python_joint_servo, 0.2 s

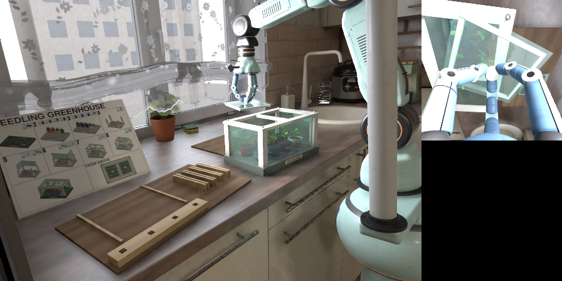R joints -5 7 92 1 74 33, 452 42 238, 1 3 -100, 88 -48 0, 16, tips 0 -15 146, 13 8 145, -15 9 145. Torso joints 304. Base. Camera -251 848 397, 72 -63 -28, -67 -74 -7
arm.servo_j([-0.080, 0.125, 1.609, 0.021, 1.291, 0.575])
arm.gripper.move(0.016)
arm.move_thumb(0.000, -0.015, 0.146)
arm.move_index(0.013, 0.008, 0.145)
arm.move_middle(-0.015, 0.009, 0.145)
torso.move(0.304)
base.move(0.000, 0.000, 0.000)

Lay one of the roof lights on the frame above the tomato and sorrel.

arm.servo_j([-0.095, 0.051, 1.714, 0.025, 1.266, 0.430])
arm.gripper.move(0.001)
arm.move_thumb(0.000, -0.005, 0.140)
arm.move_index(0.001, 0.001, 0.138)
arm.move_middle(-0.002, 0.002, 0.138)
